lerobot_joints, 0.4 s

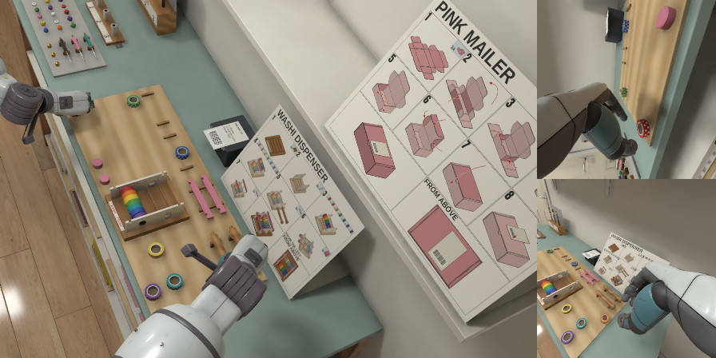R joints 110 68 -86 95 104 -53 5, 755 -346 294, -12 29 -95, 92 40 0, 26, tips 21 35 153, 30 81 155, 6 81 155. L joints 66 67 -72 121 0 -79 37, 640 432 62, 19 73 -65, -97 25 0, 28, tips 22 -24 153, 22 -92 155, 8 -54 93. Torso joints 476. Base. Camera 403 -839 1388, 39 48 -79, 88 -45 16
{"right_j1.pos": 110.3, "right_j2.pos": 68.0, "right_j3.pos": -86.2, "right_j4.pos": 94.9, "right_j5.pos": 104.5, "right_j6.pos": -52.9, "right_j7.pos": 4.6, "right_grip.pos": 22, "right_thumb_x.pos": 21.1, "right_thumb_y.pos": 34.5, "right_thumb_z.pos": 153.2, "right_index_x.pos": 30.1, "right_index_y.pos": 80.9, "right_index_z.pos": 154.7, "right_middle_x.pos": 5.6, "right_middle_y.pos": 81.4, "right_middle_z.pos": 154.6, "left_j1.pos": 65.5, "left_j2.pos": 66.9, "left_j3.pos": -72.4, "left_j4.pos": 120.5, "left_j5.pos": 0.2, "left_j6.pos": -78.7, "left_j7.pos": 37.1, "left_grip.pos": 24, "left_thumb_x.pos": 21.5, "left_thumb_y.pos": -24.0, "left_thumb_z.pos": 153.3, "left_index_x.pos": 21.6, "left_index_y.pos": -91.7, "left_index_z.pos": 155.1, "left_middle_x.pos": 8.5, "left_middle_y.pos": -54.2, "left_middle_z.pos": 92.6, "t1.pos": 475.7, "forward.pos": 0.0, "left.pos": 0.0, "turn_left.pos": 0.0}

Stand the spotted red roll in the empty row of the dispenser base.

{"right_j1.pos": 110.3, "right_j2.pos": 68.0, "right_j3.pos": -86.2, "right_j4.pos": 94.9, "right_j5.pos": 104.5, "right_j6.pos": -52.9, "right_j7.pos": 4.6, "right_grip.pos": 22, "right_thumb_x.pos": 21.0, "right_thumb_y.pos": 34.7, "right_thumb_z.pos": 153.2, "right_index_x.pos": 30.1, "right_index_y.pos": 81.4, "right_index_z.pos": 154.6, "right_middle_x.pos": 5.6, "right_middle_y.pos": 81.5, "right_middle_z.pos": 154.6, "left_j1.pos": 65.1, "left_j2.pos": 66.6, "left_j3.pos": -72.8, "left_j4.pos": 120.2, "left_j5.pos": -1.2, "left_j6.pos": -78.9, "left_j7.pos": 37.1, "left_grip.pos": 24, "left_thumb_x.pos": 21.4, "left_thumb_y.pos": -24.2, "left_thumb_z.pos": 153.3, "left_index_x.pos": 21.4, "left_index_y.pos": -91.9, "left_index_z.pos": 155.1, "left_middle_x.pos": 8.4, "left_middle_y.pos": -54.4, "left_middle_z.pos": 92.9, "t1.pos": 475.8, "forward.pos": 0.1, "left.pos": 0.1, "turn_left.pos": 0.0}
